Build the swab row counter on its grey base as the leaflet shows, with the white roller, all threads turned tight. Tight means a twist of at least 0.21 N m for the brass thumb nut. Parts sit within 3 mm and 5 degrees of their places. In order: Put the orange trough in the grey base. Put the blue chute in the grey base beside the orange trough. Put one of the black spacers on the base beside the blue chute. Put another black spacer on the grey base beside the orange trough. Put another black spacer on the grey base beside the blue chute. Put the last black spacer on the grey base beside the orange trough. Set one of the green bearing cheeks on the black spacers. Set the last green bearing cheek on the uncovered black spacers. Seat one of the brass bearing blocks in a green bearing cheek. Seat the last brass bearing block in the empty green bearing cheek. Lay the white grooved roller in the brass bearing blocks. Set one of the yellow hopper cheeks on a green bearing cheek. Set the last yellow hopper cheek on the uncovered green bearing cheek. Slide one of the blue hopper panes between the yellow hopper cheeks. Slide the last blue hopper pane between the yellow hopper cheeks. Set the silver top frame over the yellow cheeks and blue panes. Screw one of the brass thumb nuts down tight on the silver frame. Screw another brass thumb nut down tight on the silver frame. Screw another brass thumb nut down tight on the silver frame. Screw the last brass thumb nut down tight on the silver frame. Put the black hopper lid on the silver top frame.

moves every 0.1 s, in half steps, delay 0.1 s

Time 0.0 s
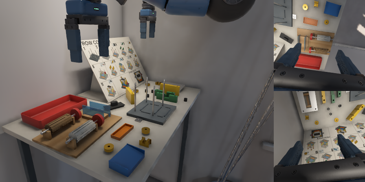C520 R516514494500600500453500412094e585475459 L471521367500600500453500412094e546485348

hold
B502502500
B508506500
B515512500
B521517500
B525520500
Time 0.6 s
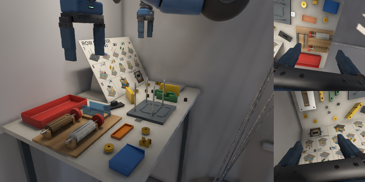C520 R507514492500600500453500412094e577475457 L463520366500600500453500412094e538485347

R492502497 B526521500
B524520500
B521517500
B516513500
B508507499
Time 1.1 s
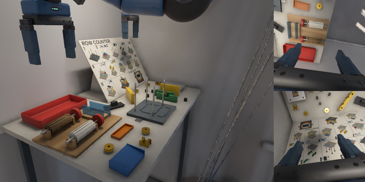C520 R491515489501600500453500412094e562475454 L447521362500600500453500412094e522485344

hold
hold
hold
hold
hold
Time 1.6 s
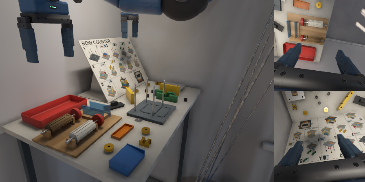C520 R493514489500600500453500412094e561475454 L448521363500600500452500412094e522485344

hold
R505518488499502498460 L513516502500514500460
R517536477497506495460 L531532507500532500460
R528556463495508491460 L549550512500550500460
R534572453495510491500 L562564515500564500466
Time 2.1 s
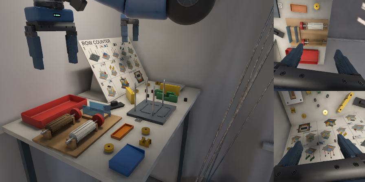C520 R495522484504600498449500414093e564478452 L453528364500600500434500425070e528488343

R537580449493512490500 L564570514500568500500
R535582446493512490460 L562572515500568500500
R535584446493512490469 L563574517500570500500
R535584446492512489500 L565574516500570500500
R533582447492512489500 L564572514502570499500
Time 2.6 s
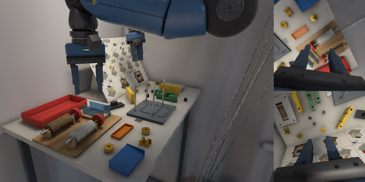C520 R505546469514599490440500420033e571483445 L471548369500600499401500483050e546493340

R534582448491512491500 L564572514502570499500
R536580447491510491500 L565570516501570502500
R532576449494510492500 L560566516501566502500
R523558463495510494500 L547554512500550500500
R516538474495506496500 L531536507500534500500
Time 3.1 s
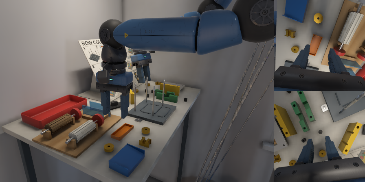C520 R514567455521596481431500427033e573485442 L488568373500600499411500546050e557494336

R507518487497502499500 L515518503502518499500
hold
L500498500500500500500
R500500500
hold
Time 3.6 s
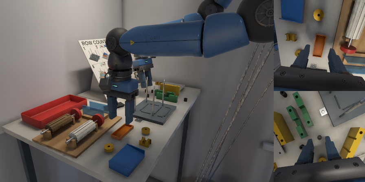C520 R515569454521596480431500428033e573485442 L489569373500600500414500550050e558494335

L500502500
L500514500
L500528500
L500538500
L500544500
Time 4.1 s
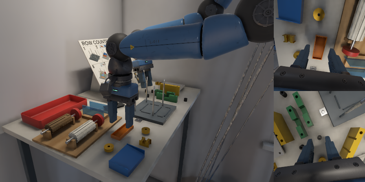C520 R515569454521596480431500428033e573485442 L489576373500600500414500550050e557494336

L502536499
L502522499
L500510500
hold
hold
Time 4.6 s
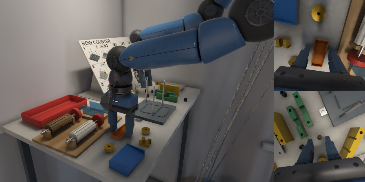C520 R515569454521596480431500428033e573485442 L490581373500600500414500550050e555494337

L500498500500500500472
hold
hold
hold
hold
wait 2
